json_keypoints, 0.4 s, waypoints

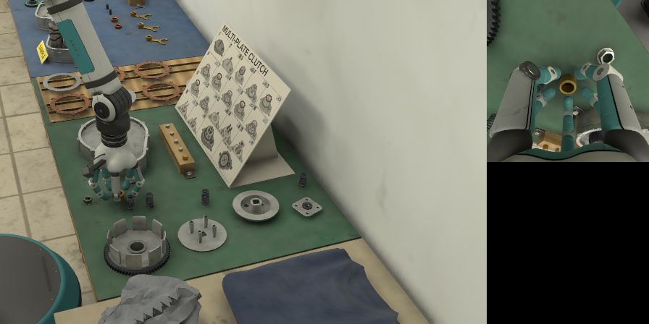R 386 -365 829, 0 0 -100, 26 97 0, 45, tips 0 -31 147, 29 -9 147, 18 25 147, -18 25 147, -29 -9 147. Base. Camera 136 -1661 1859, 33 74 -58, 93 -37 6
{"arm": {"points": [386.0, -364.8, 948.5, 377.7, -396.5, 828.5, 394.6, -333.5, 828.5], "thumb": [0.0, -31.0, 146.5], "index": [28.5, -9.1, 146.9], "middle": [17.7, 24.7, 146.7], "ring": [-17.7, 24.7, 146.7], "little": [-28.5, -9.1, 146.9]}, "base": [0.0, 0.0, 0.000]}

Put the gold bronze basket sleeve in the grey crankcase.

{"arm": {"points": [386.2, -364.4, 941.1, 377.9, -396.3, 821.2, 394.9, -333.0, 821.1], "index": [28.9, -9.1, 147.0], "middle": [18.0, 24.6, 146.9], "ring": [-18.0, 24.6, 146.9], "little": [-28.9, -9.1, 147.0]}, "base": [0.0, -0.1, 0.000]}
